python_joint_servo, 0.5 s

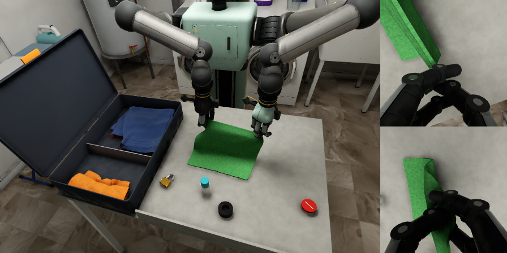R joints 121 5 -111 106 -64 25 11, 442 33 168, 0 -1 -100, -100 0 0, 0, tips 0 -2 144, 23 -9 140, 0 13 149, -23 -10 141. L joints 134 48 -130 125 -70 20 130, 440 262 170, 0 0 -100, -87 50 0, 0, tips 0 -7 141, 23 12 140, 0 -18 151, -23 12 140. Torso joints 685. Base. Camera 1106 271 853, -65 -30 -70, -32 94 -10
right.servo_j([2.115, 0.086, -1.935, 1.849, -1.125, 0.433, 0.185])
right.gripper.move(0.000)
right.move_thumb(0.000, -0.002, 0.144)
right.move_index(0.023, -0.009, 0.140)
right.move_middle(0.000, 0.013, 0.149)
right.move_ring(-0.023, -0.010, 0.141)
left.servo_j([2.339, 0.839, -2.274, 2.182, -1.219, 0.346, 2.274])
left.gripper.move(0.000)
left.move_thumb(0.000, -0.007, 0.141)
left.move_index(0.023, 0.012, 0.140)
left.move_middle(0.000, -0.018, 0.151)
left.move_ring(-0.023, 0.012, 0.140)
torso.move(0.685)
base.move(0.000, 0.000, 0.000)

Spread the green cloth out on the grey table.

right.servo_j([2.048, 0.129, -1.958, 1.912, -1.107, 0.370, 0.251])
right.move_thumb(0.000, 0.020, 0.129)
right.move_middle(0.000, -0.011, 0.139)
right.move_ring(-0.023, -0.012, 0.139)
left.servo_j([2.231, 0.786, -2.258, 2.166, -1.184, 0.297, 2.260])
left.move_thumb(0.000, -0.020, 0.130)
left.move_middle(0.000, 0.010, 0.139)
